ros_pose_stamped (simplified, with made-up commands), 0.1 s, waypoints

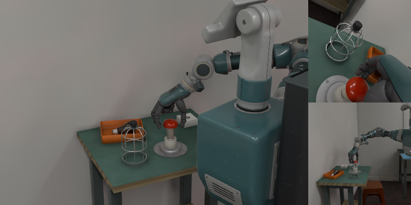R 513 -199 97, 0 0 -100, 70 72 0, 60, tips 15 10 125, 24 84 126, 6 84 126, -10 40 66, -22 39 59. Camera -570 863 862, 67 -61 -41, -68 -73 -1
pose: {position: {x: 0.5133, y: -0.1993, z: 0.0967}, orientation: {x: 0.376, y: 0.927, z: -0.001, w: 0.002}}
gripper: {position: 0.0595}
thumb: {thumb_x: 0.0153, thumb_y: 0.0095, thumb_z: 0.1248}
index: {index_x: 0.0243, index_y: 0.0840, index_z: 0.1256}
middle: {middle_x: 0.0064, middle_y: 0.0841, middle_z: 0.1256}
ring: {ring_x: -0.0097, ring_y: 0.0404, ring_z: 0.0661}
little: {little_x: -0.0216, little_y: 0.0393, little_z: 0.0590}

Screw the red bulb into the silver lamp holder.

pose: {position: {x: 0.5128, y: -0.2010, z: 0.0957}, orientation: {x: 0.119, y: 0.993, z: -0.001, w: 0.001}}
gripper: {position: 0.0516}
thumb: {thumb_x: 0.0153, thumb_y: 0.0135, thumb_z: 0.1248}
index: {index_x: 0.0233, index_y: 0.0800, index_z: 0.1256}
middle: {middle_x: 0.0064, middle_y: 0.0801, middle_z: 0.1256}
ring: {ring_x: -0.0097, ring_y: 0.0405, ring_z: 0.0655}
little: {little_x: -0.0214, little_y: 0.0389, little_z: 0.0582}
